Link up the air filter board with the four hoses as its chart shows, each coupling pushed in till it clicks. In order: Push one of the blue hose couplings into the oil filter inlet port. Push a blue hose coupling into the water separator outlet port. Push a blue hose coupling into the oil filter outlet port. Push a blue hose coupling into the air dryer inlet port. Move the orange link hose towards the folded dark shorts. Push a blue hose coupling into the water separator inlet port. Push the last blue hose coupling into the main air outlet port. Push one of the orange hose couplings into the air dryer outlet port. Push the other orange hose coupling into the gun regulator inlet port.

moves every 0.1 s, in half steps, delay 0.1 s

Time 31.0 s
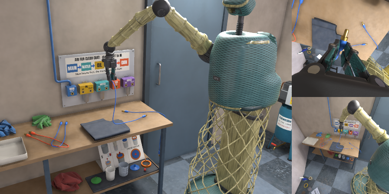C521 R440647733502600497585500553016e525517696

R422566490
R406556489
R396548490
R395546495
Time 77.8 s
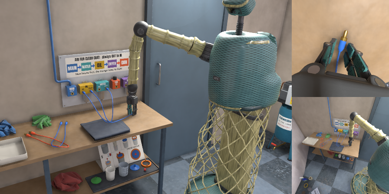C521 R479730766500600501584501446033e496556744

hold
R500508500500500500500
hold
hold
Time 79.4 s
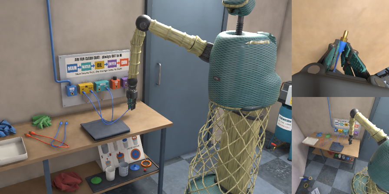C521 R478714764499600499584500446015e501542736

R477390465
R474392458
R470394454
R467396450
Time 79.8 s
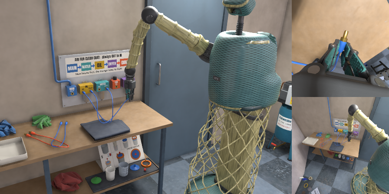C521 R473690757499600500584501446015e511527715

R466398449
R469402451500498500500e556468419
R480414464501490498500e550470441
R495430478501480498500e540468473
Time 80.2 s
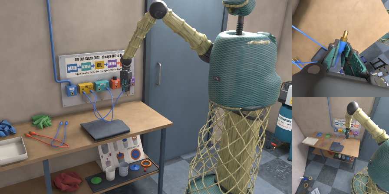C521 R467668747499600500584501447015e524518696

R514454504501466498500
R534478525504454498500
R545494541504444498500
R554504549504436498500
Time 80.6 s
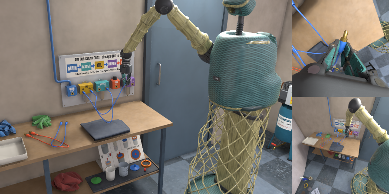C521 R469657747500600502595501468015e531510696

R559508552505434499500
R559506552505436499500
R555506552504438500500
R546508551504444500500
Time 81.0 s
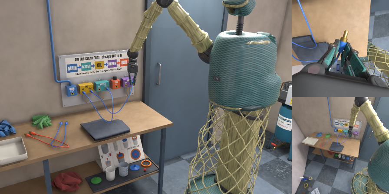C521 R481659758499600505599500517015e533501714

R529520553504456500500
R509536555503470499500
R488554558501484498500
R473566561502492501500
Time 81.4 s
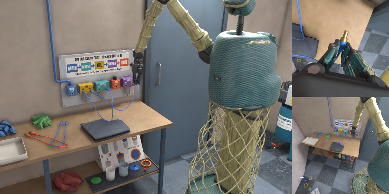C521 R488663770496600507587500549015e532499734

R466568564502498501500
R466564564
R466550559
R469538554
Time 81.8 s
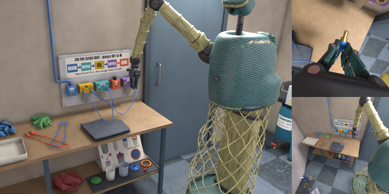C521 R481676782496600507586499552015e520511748

R475524545
R480512537
R485504524
R494500513
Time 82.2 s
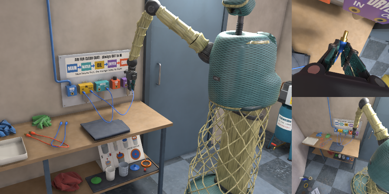C521 R474685794496600507586500551015e515519757

hold
R500496500
hold
hold
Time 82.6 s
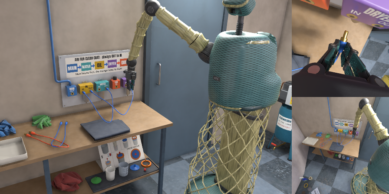C521 R473685796496600508586500551015e515519758

hold
hold
hold
R502496497
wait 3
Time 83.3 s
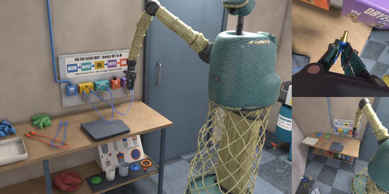C521 R473684796496600508586500551015e515519757

hold
R501500503
R499498506498500499500
R498498508497500498500
R497498510497498498500
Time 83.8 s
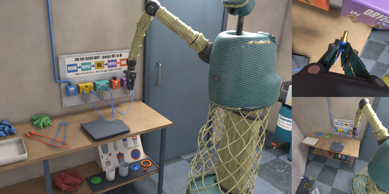C521 R473684796496600507586500551015e515519758

R498500511497498498500
R498498508
R498498508
R495498509
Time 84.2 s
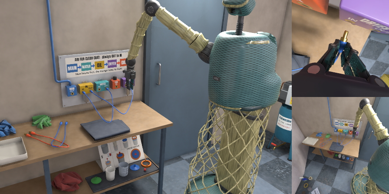C521 R472685798497600505586500552015e515520761

R497498510
R497498510
R497498510
R495498509
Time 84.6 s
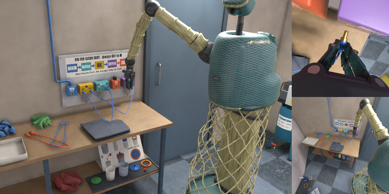C521 R471684801497600505586500552015e515521762

R495498509
R495498509
R497498510
R497498510
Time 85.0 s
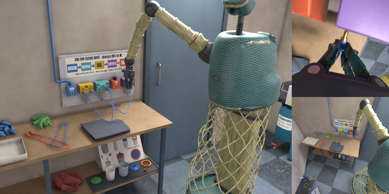C521 R469684803497600505586500552015e514522763

R495500509
R494500510
R493500512
R494502513
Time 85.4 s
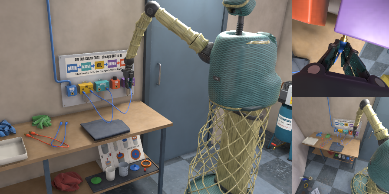C521 R468684804497600505585500552015e514522764

R494502513
R493502515
R490502517
R489502519
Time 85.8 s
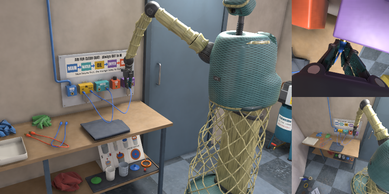C521 R468684806498600504585500552015e514523765

R489502519
R488502521
R484502526
R482502529
